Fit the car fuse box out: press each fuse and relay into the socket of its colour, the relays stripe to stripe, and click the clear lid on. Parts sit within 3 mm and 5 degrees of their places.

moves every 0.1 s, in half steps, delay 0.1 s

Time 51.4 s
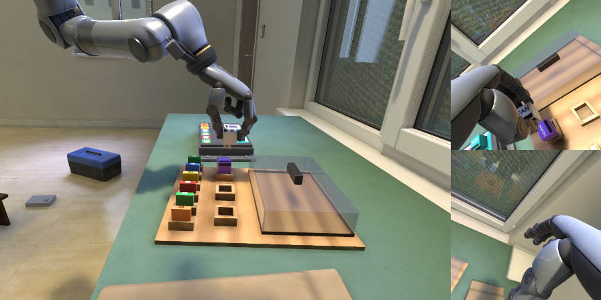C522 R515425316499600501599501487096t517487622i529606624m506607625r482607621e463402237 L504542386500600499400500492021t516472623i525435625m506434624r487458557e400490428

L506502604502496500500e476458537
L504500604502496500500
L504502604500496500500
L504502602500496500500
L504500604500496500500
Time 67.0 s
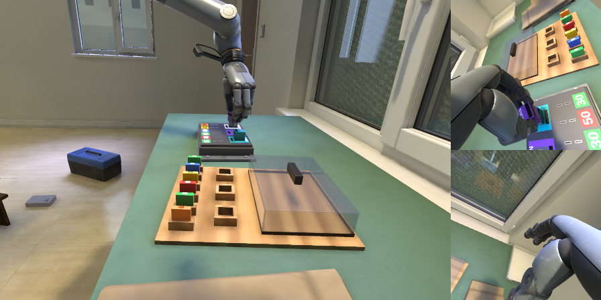C522 R515425316499600500599501487096t517487622i529606624m506607625r482607621e463403237 L508541428500600500462500593021t516472623i525435624m506435625r487458557e424453450

L506500550500536502500
L507504545502532502500
L507506539502528500500
L503510526502518500500
L501512510
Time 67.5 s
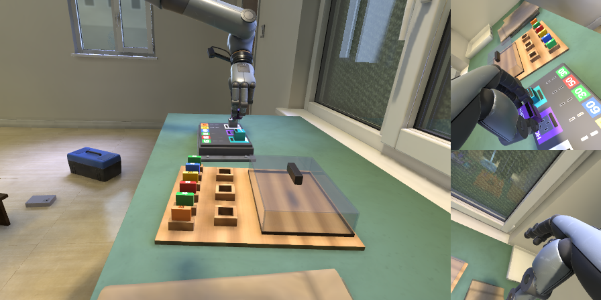C522 R515425316499600500599501487096t517487622i529606624m506607625r482607621e463403237 L509543439500600500489500599021t517472623i525434625m506435625r486457556e432460446

L500508502
hold
hold
hold
L500510496498504500500
L501520494494506501500
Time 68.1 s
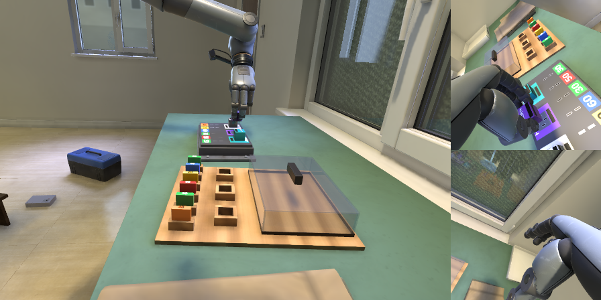C522 R515425316499600500599501487096t517487622i529606624m506607625r482607621e463403237 L509544439500600501489499599021t517472623i525434625m506435625r486457556e433462446

L502524496496504500500
L500522498
L500516500
L500510500
L500508500
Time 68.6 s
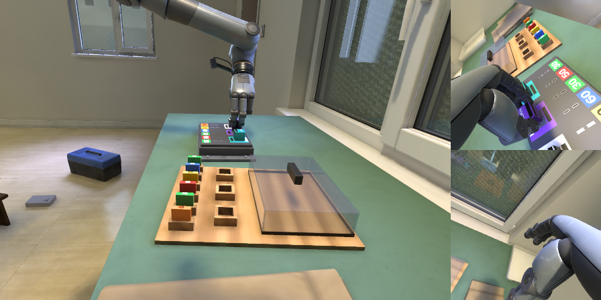C522 R515425316499600500599501487096t517487622i529606624m506607625r482607621e463403237 L510550438499600498492502600021t517472623i525434625m506435625r486457556e435466443

L500510500
L500510500
L500510500
L500510500
hold
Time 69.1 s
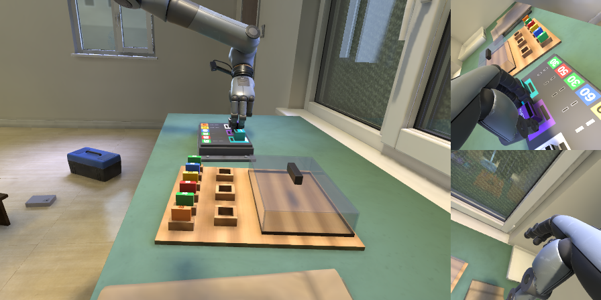C522 R515425316499600501599501487096t517487622i529606624m506607625r482607621e463403237 L510552438500600499492501600021t517472623i525435624m506435625r486457556e436467443

hold
L500520500e507502495
L498530500
L498534500t507451472m500527486
L498538500
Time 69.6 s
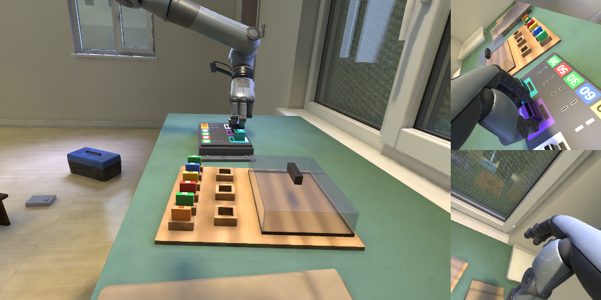C522 R514424315499600501599501487096t517487622i529606624m506607625r482607621e463402237 L509553438500600499492501600021t517472623i525435624m506435625r486457556e437467442

L500532500
hold
L500530500
L500528502
L500516502
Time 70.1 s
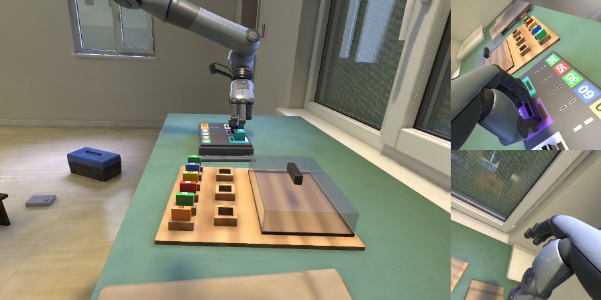C522 R514424315500600501599501487096t517487622i529606624m506607625r482607621e463403237 L509554438500600499492501600020t517472623i525435624m506435625r486457556e437467442

L500502500
L500498500
L500496500
hold
hold
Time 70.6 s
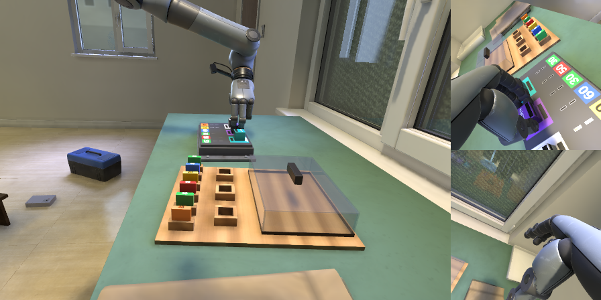C522 R515425316499600500599501487096t517487622i529606624m506607625r482607621e463403237 L509553438499600499492501600021t517472623i525435624m506435625r486457556e436467442

hold
hold
Lt505460482i498520493m500522490
Lt501485496i499507498m500508497
Lt500501500i500499500m500499500
Lt500501500
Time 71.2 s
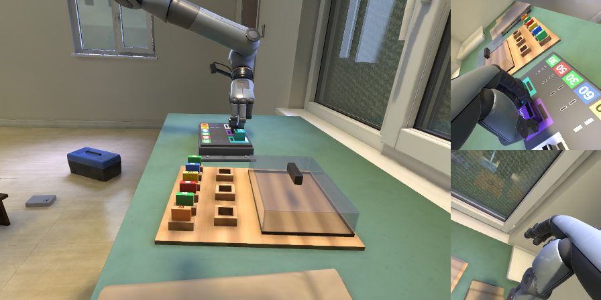C522 R515425316499600500599501487096t517487622i529606624m506607625r482607621e463402237 L509553438500600498492501600024t517474624i525433625m506434625r486457556e436466442

L500500500t500501500i500499500m500499500
L500500500t500501500i500498500m500498500
Lt500505499i501495499m500495499r500501502
Lt500507499i501492500m500493499r500501505
Lt500504500i500495500m500496499r500501505
Li500499500r500501505
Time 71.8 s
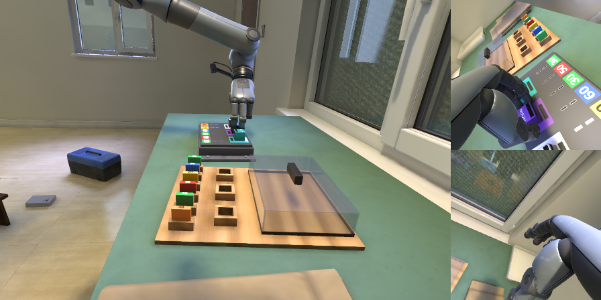C522 R515425316499600500599501487096t517487622i529606624m506607625r482607621e463403237 L510553438500600498492501600037t517480623i526426625m506427625r487458560e436466442

Lt500499500i500502500r500501505
Lt500499500r500501504
Lt500499500r500501503
L500496500
L500488498
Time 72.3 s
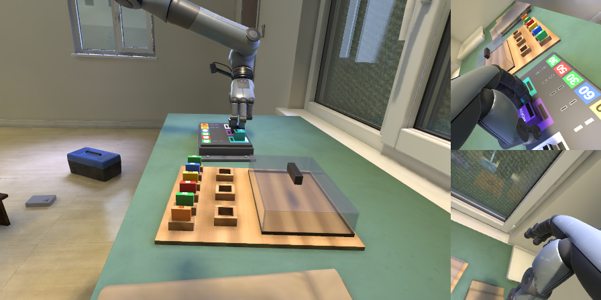C522 R515425316499600500599501487096t517487622i529606624m506607625r482607621e463403237 L510553438499600498492501600036t517480623i526427625m506427624r487460566e436466442

L497474488
L491462471
L483470440498502500500
L476486414
L474496402498500500500e477484511
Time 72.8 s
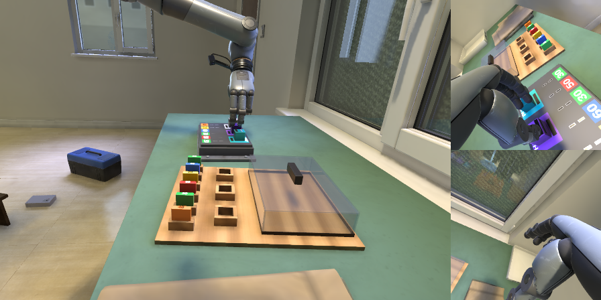C522 R515425316499600500599501487096t517487622i529606624m506607625r482607621e463403237 L507546426499600498493502600036t517480623i526427625m506427624r487460566e430461446

L476498398e483488508
L474500398496502500500e486496504
L474500400496502498500e492502501
L474498400496502498500e496502500
L474498400
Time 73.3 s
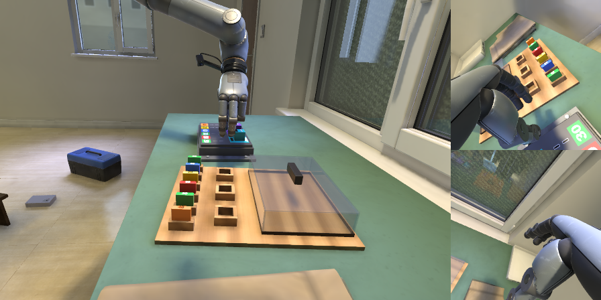C522 R515425316499600500599501487096t517487622i529606624m506607625r482607621e463403237 L501546401500600497494503600036t517480623i526427625m506427624r487460566e427460447

L476498400496500498500
L476498398496502498500
L474498400496502500500
L474500400
L476500400496502498500
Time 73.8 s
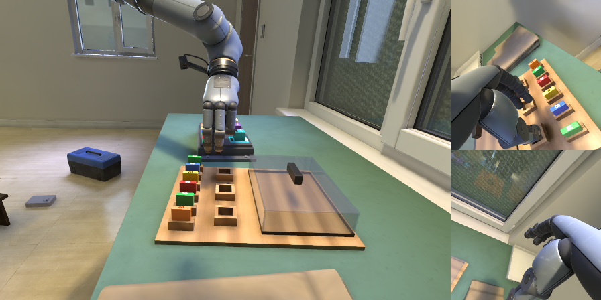C522 R515425316499600500599501487096t517487622i529606624m506607625r482607621e463403237 L494546373500600494495506600036t517480623i526427625m506427624r487460566e429466444

L476498400
L474498400
L474500402498500498500
L477510408496502498500
L480520420
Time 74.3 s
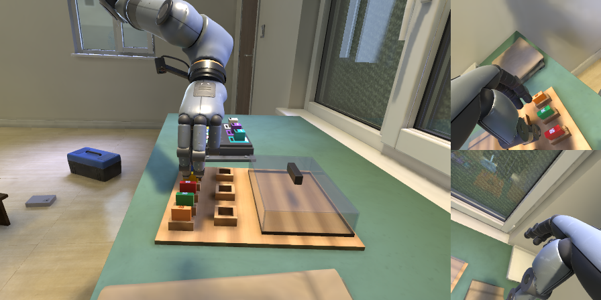C522 R515425316499600500599501487096t517487622i529606624m506607625r482607621e463403237 L488547345500600492496508600036t517480623i526427625m506427624r487460566e433479436

L488530453
L494534485
L498522498
hold
hold
